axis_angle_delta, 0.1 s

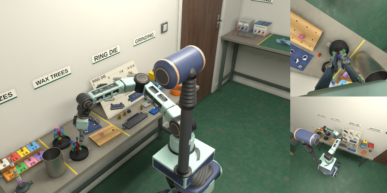R 488 343 115, 15 15 -98, -72 70 0, 11. Base. Camera -562 857 1135, 59 -59 -55, -72 -69 -3

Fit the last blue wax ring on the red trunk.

position: 0.0 0.0 0.0; gripper: 2.3
base: 0.0 0.0 0.0
